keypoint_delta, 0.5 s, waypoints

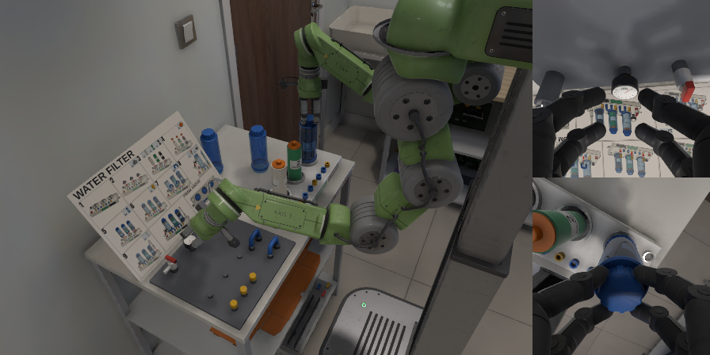R 96 705 1078, 0 100 1, -1 -1 100, 20, tips 19 -18 145, 18 18 145, -18 15 146, -18 -15 145. L -223 805 704, -44 82 36, -64 0 -77, 28, tips 18 22 147, 18 -22 147, -18 -22 147, -18 22 147. Base. Camera 912, -4 66 75, 100 5 0

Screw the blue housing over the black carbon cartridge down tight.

R500499500499501495500501504t500498500i500502500m500501500r500498500 L500500500497500497503500504t500500500i500500500m500500500r500500500 B500500500
